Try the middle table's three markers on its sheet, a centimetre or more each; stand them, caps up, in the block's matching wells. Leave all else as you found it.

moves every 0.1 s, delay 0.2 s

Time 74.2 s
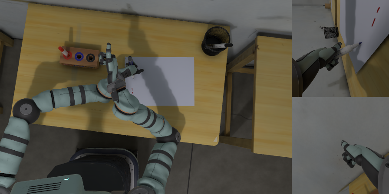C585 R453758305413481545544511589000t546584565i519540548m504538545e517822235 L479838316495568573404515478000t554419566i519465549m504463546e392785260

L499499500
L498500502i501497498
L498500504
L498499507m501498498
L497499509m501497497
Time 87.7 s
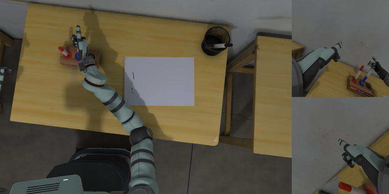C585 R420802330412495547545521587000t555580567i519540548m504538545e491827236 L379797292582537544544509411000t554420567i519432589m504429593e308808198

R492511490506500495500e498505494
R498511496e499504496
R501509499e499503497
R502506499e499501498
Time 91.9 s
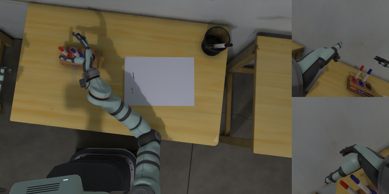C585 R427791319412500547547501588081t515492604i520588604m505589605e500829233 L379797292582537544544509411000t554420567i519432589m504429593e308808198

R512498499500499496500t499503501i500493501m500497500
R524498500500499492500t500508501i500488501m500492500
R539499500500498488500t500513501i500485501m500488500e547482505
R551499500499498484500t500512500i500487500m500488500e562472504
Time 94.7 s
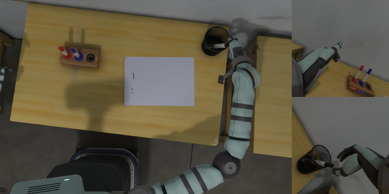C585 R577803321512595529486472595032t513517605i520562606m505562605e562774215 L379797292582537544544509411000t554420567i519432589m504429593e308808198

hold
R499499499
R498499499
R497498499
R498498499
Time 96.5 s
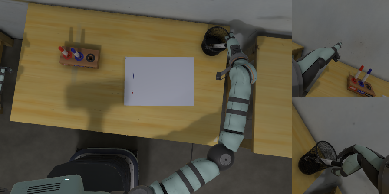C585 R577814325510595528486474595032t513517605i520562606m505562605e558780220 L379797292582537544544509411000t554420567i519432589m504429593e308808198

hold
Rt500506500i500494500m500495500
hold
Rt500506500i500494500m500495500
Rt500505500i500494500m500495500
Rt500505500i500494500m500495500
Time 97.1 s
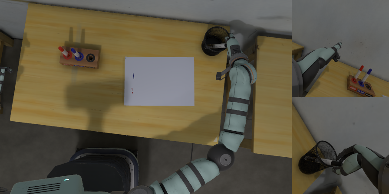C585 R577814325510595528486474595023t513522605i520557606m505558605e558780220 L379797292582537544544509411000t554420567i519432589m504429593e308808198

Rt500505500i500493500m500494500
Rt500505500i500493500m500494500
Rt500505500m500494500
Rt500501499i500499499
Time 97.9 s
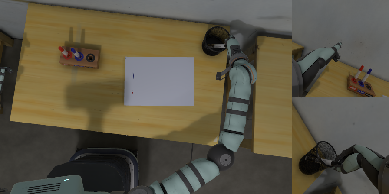C585 R577814325510595528486474595008t513528605i521548606m505549606e558779220 L379797292582537544544509411000t554420567i519432589m504429593e308808198

R504483497
R505471498499500498500
R503459500498500494500
R499450503497500490500
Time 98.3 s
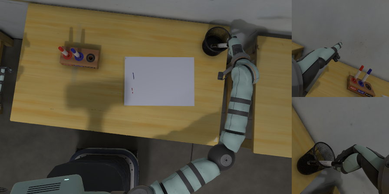C585 R578809325511596528486474596007t512529604i520548606m505549605e559778220 L379797292582537544544509411000t554420567i519432589m504429593e308808198

R495445505496500487500
R484448503497498486500e492473512
R469457498498495488500
R455470492501492493500 L504498499
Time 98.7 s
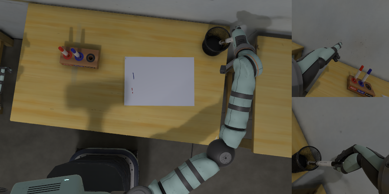C585 R577788327525594523482481597007t512529604i520547606m505549605e556769225 L379797292582537544544509411000t554420567i519432589m504429593e308808198

R444484486503489498500t503515495i498492497m499494498 L514498500500501498500
R437493483504487500500t503517494i498491497m499493497 L526497502501502495500
R435496483504486501500t503518493i498490496 L536497504501503492500
R434497483503486502500m500492496 L545497506501504490500
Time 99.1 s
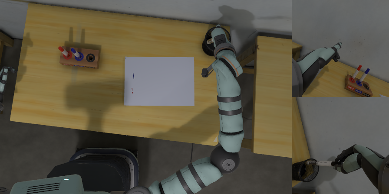C585 R557777323531590529468482593007t513529604i520548606m505549605e558762221 L384797292583535544544508410000t554420567i519432589m504429593e309810201

R434496483503486502500 L553497507501505489500
R434496482504486501500 L558496506502505489500e548530530
R434496482504486501500 L559496506502504489500e552527526
R434496482504486502500 L558496506502504488500
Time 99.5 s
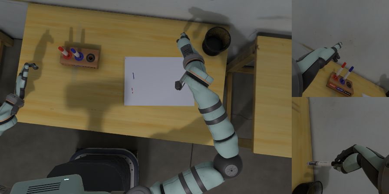C585 R528776317524588540450477583006t513530604i521547606m505549605e560761217 L405796295590521538539503408000t554420567i519432589m504429593e324823213

R433496482503485502500 L558497507501505488500
R434496483503485501500 L555497507501505489500
R434496483504486501500 L550497506501504490500e547510510
R436495483504487502500 L540497504501503491500e537506507
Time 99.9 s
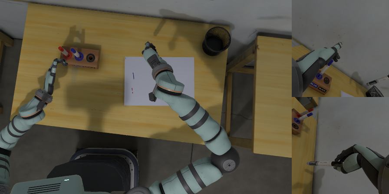C585 R499774310515586549434472570006t513530604i521547606m505549605e558762221 L431794298595505532532499405000t554420567i519432589m504429593e348834222

R440495484503487501500 L529498503501502493500
R450496486503489501500 L517498502501501496500
R463497490502492501500 L506499500
R477498493501495501500t503515495i497491497m500494498
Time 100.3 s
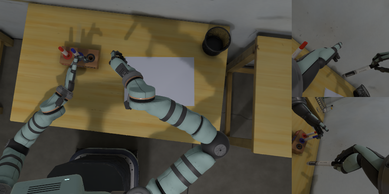C585 R473773304504583555423468555006t513530604i521547606m505549605e551765232 L448793300596493528528497404000t554420567i519432589m504429593e365837225

R490498497t503512496i498492497m500495498
hold
hold
hold
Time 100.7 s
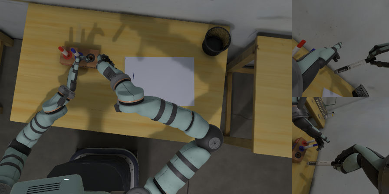C585 R465772302501582557420466550007t514530604i521548606m506549605e547766237 L449793300596492528528497404000t554420567i519432589m504429593e367838225

hold
L498498499
L497498500
hold
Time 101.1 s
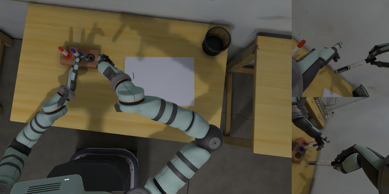C585 R465773302500582557420466550006t514529604i521548606m506549605e547766237 L448793300596493528528497404000t554420567i519432589m504429593e367838225

hold
hold
L504500503503502496500
L511501508506503493500
L520500512507503492500
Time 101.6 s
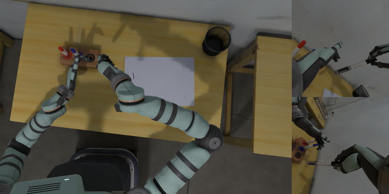C585 R465773302500582557420466550006t514529604i521548606m506549605e547766236 L448793300596492528528497404000t554420567i519432589m504429593e367838225

L529498513507503493500
L535494510504502496500
L535492506
R499498498 L528492502
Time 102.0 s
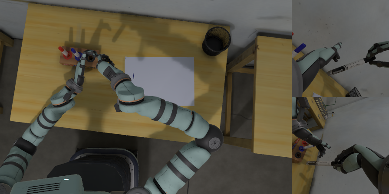C585 R465773302500582557420466550006t514529604i521548606m506549605e547766237 L459793306595479522523504403000t554420567i519432589m504429593e379837227

L519494498
L511496496
L505497496
L501497498
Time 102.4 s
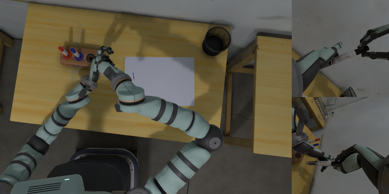C585 R465773302500582557420466550006t514529604i521548606m506549605e547766237 L470791307595478521523504403000t554420567i519432589m504429593e389835227

hold
L499498499
hold
Li500507497m500507497
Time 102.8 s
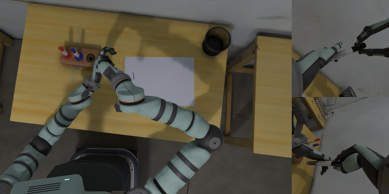C585 R465773302500582557420466550006t514529604i521548606m506549605e547766237 L471791306595479522523504403000t554420567i519432589m504429593e389835227

Li500511494m500512494
Li500510494m500512493
Li500509493m500511492
Li500508492m500509492
Li500507492m500508491
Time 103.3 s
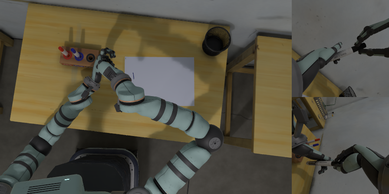C585 R465773302500582557420466550006t514529604i521548606m506549605e547766237 L471791306595479522523504403000t554420567i519443582m504441586e389835227

Li499506492m500507491
Li500505491m500506491
Li500505491m500506490
Li500499502m500505490
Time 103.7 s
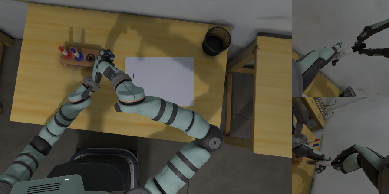C585 R465773302500582557420466550007t514529604i521548606m506549605e547766237 L471791306595479522523504403000t554420567i518452572m504452575e389835227

Lm500505490
Rt500514495i497490496m499494497 L499498499501500499500i500500499m500501499
Lt498499500i500502497m500500498
Lt497498499i500503496m500500497
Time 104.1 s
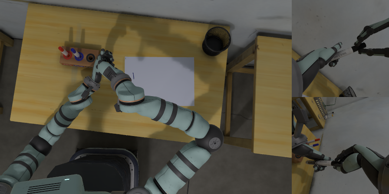C585 R465773302500582557420466550007t514530604i521548606m506549605e547766237 L471790306595479522523504403000t554420567i519452572m504458563e389835227

Lt496498499i500502495
Li500502495m500500496
Lt497499500i500502495m500500495
Rt502515494i497489496m500493497 Lt496499499i500502495
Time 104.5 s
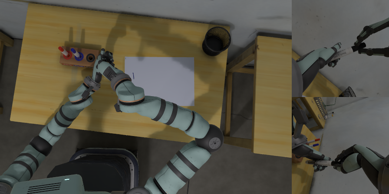C585 R465773302500582557420466550006t514530604i521548606m505549605e547766237 L471790306595478521523504403000t551418566i519455568m504458560e390835227

Rt502517494i497488496m500492497 Li500502494m500500495
Rt501513496i498491497m500494498 Lt497499499i500502493m500499494
Rt499504499i499496499m500498499 Li500502492m500499494
Rt499498500i500499499m500500499 Li500501492m500499494
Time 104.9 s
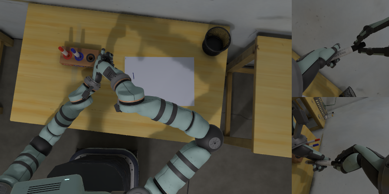C585 R465773302500582557420466550006t515531604i521549606m505549605e547766237 L472791306595478522523504403000t547417565i519458566m504459556e390835227

Rt498498500i500500499m500501499 Li501501492m500498493
Rt499497500i500500499m500501499 Li501501492
Rt499497500i499500499m500502500 Li501500492m500497494
Rt499494500i499504499m500506500 Lt502501501i500500492m500497494
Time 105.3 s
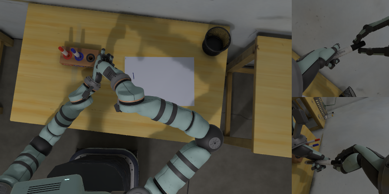C585 R465773302500582557420466550010t514529604i522553606m505551605e546766237 L472791306595478522523505403000t546416565i519462560m504460551e390835227

Rt499489500i499510498m500512500 Lt504502501i500499492m500497494
Rt499487500i499514498m500513500 Lt506502502i500499493
Ri498512498m500509500 Lt507503502i500498494m500497495
Ri499504500 Lm500497496
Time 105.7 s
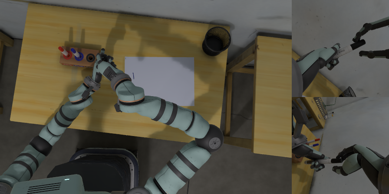C585 R465773302500582557420466550027t513521604i521560605m505560605e547766237 L471790306595478522523504403000t548417565i519464552m504462548e390835227

Ri500499501
R499497498i500497501
R499490493
R499483488499500502500 Lt499500500
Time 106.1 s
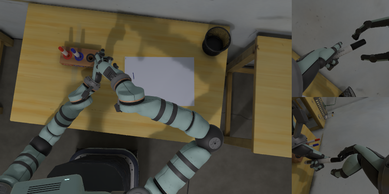C585 R465773302500582557420466550041t513514604i520567605m505566605e547766236 L471791306595478521523504403000t555420567i519465550m504462547e390835227

R502484488495502513500
R506491493491505526500
R508498497488507533500
R509503499487507536500 L499499499
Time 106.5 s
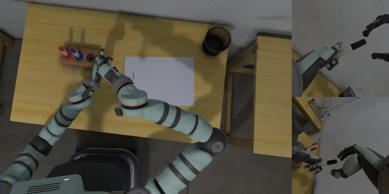C585 R465767298490585552426458553040t513513604i520566605m505566605e549764234 L471790306595478521523504403000t554419566i518465550m504462547e390835227

R508505500487507537500
R507505500487507537500
R506505499488507537500
R505506499487507537500
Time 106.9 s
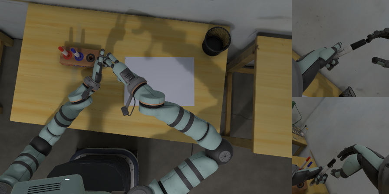C585 R468769298449577540462439570040t513513604i520566605m505566605e556773226 L471791306595478521523504403000t554419566i518465550m504462547e389835227

R502507499487507538500
R499507499487507537500
R497508498487508537500 L499498499
R495508498487508537500
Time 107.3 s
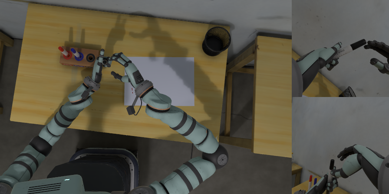C585 R469771297418545534505445584040t513513604i520566605m505566605e556792220 L471791306595478521523504403000t554419566i518465550m504462547e389835227

R494507498488507536500
R493506498488507534500
R493505498490506527500
R494503498494504519500
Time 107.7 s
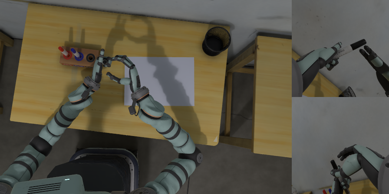C585 R468773297408503539538475589040t513513604i520566605m505566605e539823217 L471791306595478521523504403000t554419566i518465550m504462547e389835227

R497501499497502510500
hold
R499498499
R499498499500500500500
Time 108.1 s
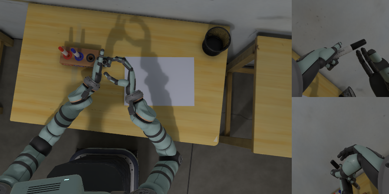C585 R467774297412484545546493588040t513513604i520566605m505566605e520837213 L471790306595478521523504403000t554419566i518465550m504462547e389835227

hold
Rt513507501i501509500m500504501
Rt534522495i502523497m500517502
Rt544541482i502542486m500537498
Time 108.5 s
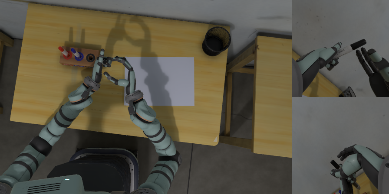C585 R467774297412484545546493588040t513513604i520566605m505566605e520837213 L471791306595478521523504403000t554419566i518465550m504462547e389835227

Rt531554467i501541481m499551485
Rt501556462
Rt488538472
Rt490516489i500505494m499510491
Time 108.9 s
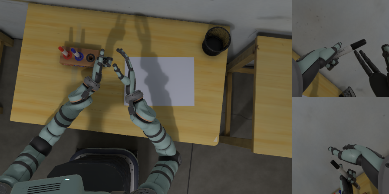C585 R467774297412484545546493588039t562559582i522610591m505612600e520837213 L471791306595478521523504403000t554419566i518465550m504462547e389835227

Rt495503499i500496502m499503497
Rt500499501i499478509m500486507
Rt502497502i498460507m500463511
Rt503496503i498461500m500453503
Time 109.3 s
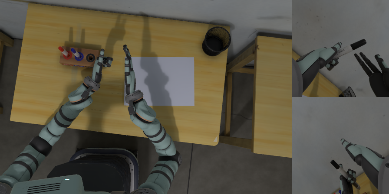C585 R467774297412484545546493588021t550585564i522614587m504624590e520837213 L471791306595478521523504403000t554419566i518465550m504462547e389835227

Rt504497502i499474494m500464495
hold
Rt501499501m500493497
Rt500499501
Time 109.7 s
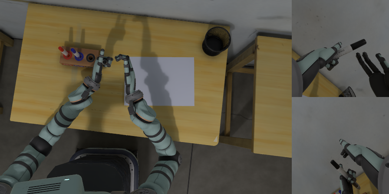C585 R467774297412484545546493588000t554581566i520570590m504575595e520837213 L471791306595478521523504403000t554419566i518465550m504462547e389835227

R498498499
R492497502
R484495506501499499500
R473493511
R465492515501500500500
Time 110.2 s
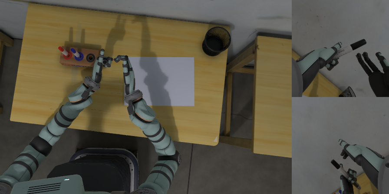C585 R465774298412484545546493588000t554580567i520568589m504571594e519837214 L471791306595478521523504403000t554419566i518465550m504462547e389835227

R468493512
R476495507
R486496503
R493497501
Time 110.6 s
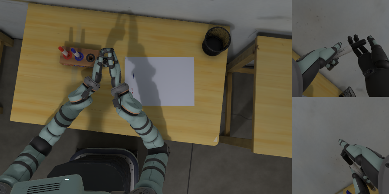C585 R452772304412484544545491589000t554580567i520568589m504571594e505836223 L471791306595478522523504403000t554419566i518465550m504462547e390835227

hold
hold
Li501498497m500498498
Lm500497497
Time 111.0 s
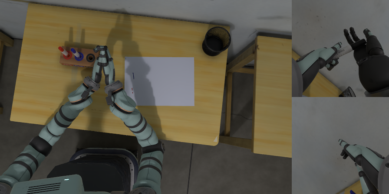C585 R449771305412484544546491589000t554580567i520568589m504571594e503836224 L471791306595478521523504403000t554419566i518465550m504462547e389835227

Ri499493496m500493497
Ri499489494m500488493
Ri500490494m500489493
Ri500491493m500490492
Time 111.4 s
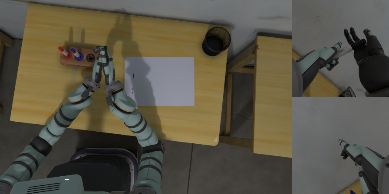C585 R449771305412484544546491589000t554580567i519564586m504567592e503836224 L471791306595478521523504403000t554419566i519465550m504463546e389835227

Ri500492492m500491492
Ri500493492m500492491
Ri500494492m500493491
Ri500495492m500494491
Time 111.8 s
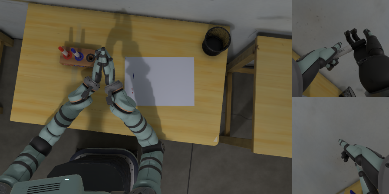C585 R449771305412484544546491589000t554580567i519552577m504553581e503836224 L471791306595478521523504403000t554419566i519465550m504463546e389835227

Ri500495491m501494490
Ri500495491m500494490
Ri500495491m500495490
Ri500498496m500498496
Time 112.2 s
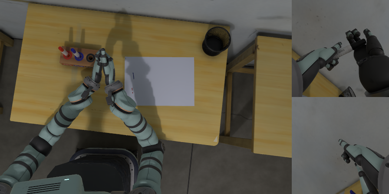C585 R449771305412484544546491589000t554580567i519545566m504545569e503836224 L471791306595478521523504403000t554419566i519465550m504463546e389835227

Rt499500500i500500499
Rt498501500i500500498m500500498
Rt498501499i500500497m500500496
Rt497502499i500500495m500500494
Rt497501499i500500494m500500493
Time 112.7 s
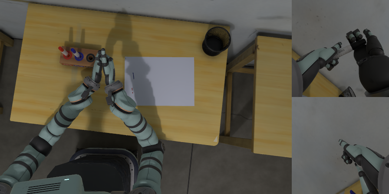C585 R449771305412484544546491589000t553581567i519542560m504542562e503836224 L471791306595478521523504403000t554419566i519465550m504463546e389835227

Rt496502499i500501494m500501494
Rt496501499i500501494m500501493
Rt497501499i501502494m500502494
Rt497501500m500502494
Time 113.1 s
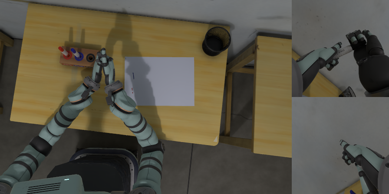C585 R449771305412484544546491589000t550582566i519542554m504542555e503836224 L471791306595478521523504403000t554419566i519465550m504463546e390835227

Ri501502494m500502494 Lm501498497
Rm500503494 Lm501497497
Rm500503494 Li500497497
Rm500503494
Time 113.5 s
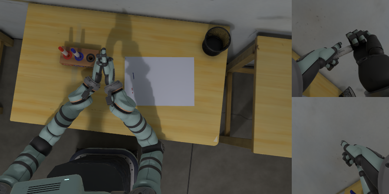C585 R449771305412484544546491589000t546584566i520541550m504540550e503836224 L471791306595478522523504403000t554419566i519465550m504463546e390835227

Li500496497m500495497
hold
hold
R500497498
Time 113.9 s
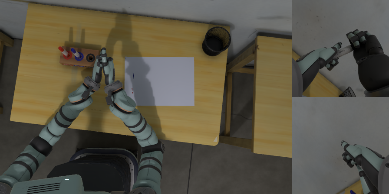C585 R449771305412484544546491589000t545584566i520540548m504539546e503836224 L471791306595478522523504403000t554420566i519465550m504463546e390835227

R501496498 L499499499
R501494498 L499500499
R501492497 L498501500
R501489496 L498502500
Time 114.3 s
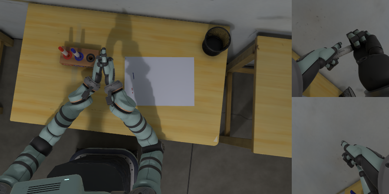C585 R449771305412483544546491589000t545584566i520540548m504539546e503836224 L471790306595478522523505403000t554420566i519465550m504462546e390835227

R501486496 L498503500
R502485497m500505498 L499502500
R502483496 L499502500m500496497
R502482496e503491511 L499502499i501497497m500497497
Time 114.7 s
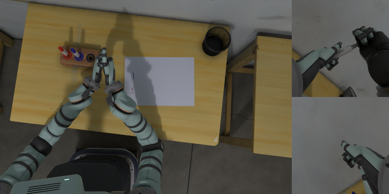C585 R450767304412483544546491589000t545584566i520540548m504538545e503835226 L471791306595478522523504403000t554420566i519465550m504462546e389835227

R501483496e503491510 L499502499
R501486497 L499501499
R501491497 L499500499
R500495498
